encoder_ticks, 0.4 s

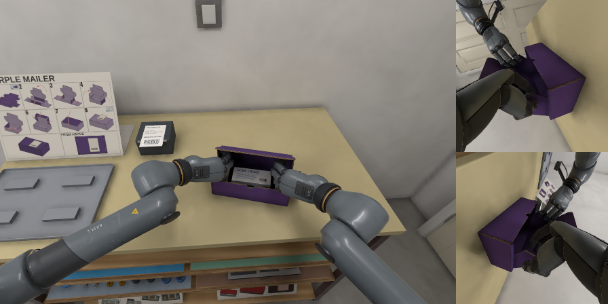R joints 2 41 -34 128 16 -33 -53, 550 -96 968, 90 -2 -43, 3 100 2, 30, tips 17 24 124, 26 70 125, 6 70 124, -15 71 121. L joints 7 50 -35 124 28 -24 -57, 571 110 961, 90 -5 -42, 4 100 -3, 0, tips 18 -43 120, 24 -57 124, 6 -57 123, -13 -55 121. Torso joints 686. Base. Camera 130 13 1444, 70 11 -70, 15 -99 0
2066,2515,1666,3509,2229,1677,1445,30,17,24,124,26,70,125,6,70,124,-15,71,121,2125,2614,1653,3461,2370,1774,1404,0,18,-43,120,24,-57,124,6,-57,123,-13,-55,121,686,0,0,2048

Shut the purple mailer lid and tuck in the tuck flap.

1948,2605,1789,3612,2348,1731,1503,49,17,17,123,26,76,125,6,76,124,-15,77,121,2131,2614,1650,3455,2372,1769,1404,0,22,-66,108,22,-38,115,6,-53,121,-13,-52,120,685,0,0,2048
